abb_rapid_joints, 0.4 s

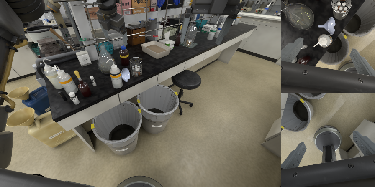R joints 144 -6 -142 60 -84 73 131, 553 -135 1200, 0 0 -100, 0 -100 0, 110. L joints 128 11 -118 55 -81 24 109, 695 225 1137, 37 6 -93, -35 -92 -20, 110. Torso joints 634. Camera 130 12 1332, 70 10 -71, 15 -99 0
T_ROB_R: MoveAbsJ [144.3,-5.5,-142.4,59.7,-83.7,72.8,131.0], vmax, fine, tool0;
T_ROB_R: g_MoveTo 110.0;
T_ROB_L: MoveAbsJ [127.7,11.0,-117.5,55.5,-81.2,23.7,108.9], vmax, fine, tool0;
T_ROB_L: g_MoveTo 110.0;
Set_torso [633.5];

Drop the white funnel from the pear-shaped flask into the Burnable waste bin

T_ROB_R: MoveAbsJ [144.3,-5.7,-142.6,59.5,-83.7,73.0,130.8], vmax, fine, tool0;
T_ROB_L: MoveAbsJ [116.0,7.2,-96.2,45.4,-78.2,-6.3,97.7], vmax, fine, tool0;
